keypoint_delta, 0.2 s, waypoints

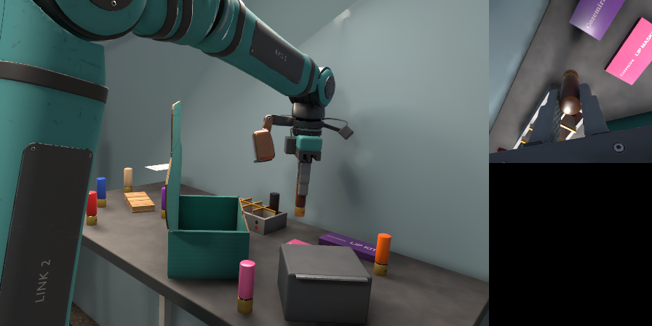R 141 218 855, 0 100 0, 3 0 -100, 21. Base. Camera 329, 1 19 98, 100 -6 0

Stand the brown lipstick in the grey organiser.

R420440571500500493500500503 B500500500
